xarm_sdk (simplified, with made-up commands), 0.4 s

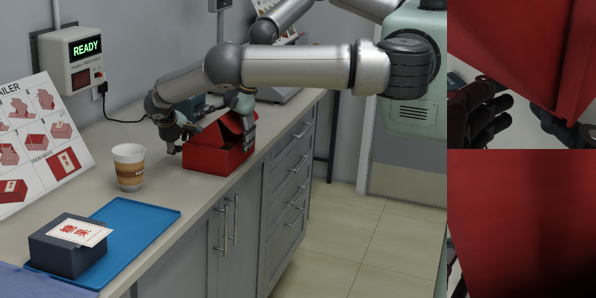R 576 -44 1001, 34 1 -94, -94 -2 -34, 126, tips 0 -94 133, 23 73 147, 0 76 146, -23 74 146. L 706 -8 960, 10 -70 -71, 4 72 -70, 16, tips 0 18 144, 23 -16 146, 0 -16 147, -23 -16 146. Base. Camera -88 1413 1598, 39 -84 -37, -90 -43 2
right.set_servo_cartesian([576.4, -44.4, 1001.3, -159.8, 0.0, -88.8])
right.set_gripper_position(850)
right.move_thumb(0.0, -93.6, 133.4)
right.move_index(23.0, 73.2, 146.6)
right.move_middle(0.0, 75.6, 146.3)
right.move_ring(-23.0, 74.1, 146.5)
left.set_servo_cartesian([706.1, -7.9, 959.8, -135.6, 5.3, -177.6])
left.set_gripper_position(105)
left.move_thumb(0.0, 17.6, 144.4)
left.move_index(23.0, -15.7, 146.5)
left.move_middle(0.0, -15.6, 146.9)
left.move_ring(-23.0, -16.0, 146.2)
base.move(0.0, 0.0, 0.0)

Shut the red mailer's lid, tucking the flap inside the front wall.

right.set_servo_cartesian([587.8, -44.2, 1029.6, -156.1, 0.1, -89.1])
right.move_thumb(0.0, -93.7, 133.3)
right.move_index(23.0, 74.2, 146.6)
right.move_middle(0.0, 72.7, 146.4)
right.move_ring(-23.0, 74.2, 147.1)
left.set_servo_cartesian([706.0, -8.0, 959.5, -135.6, 5.4, -177.6])
left.set_gripper_position(103)
left.move_thumb(0.0, 17.3, 144.3)
left.move_middle(0.0, -15.7, 146.9)
left.move_ring(-23.0, -16.1, 146.1)
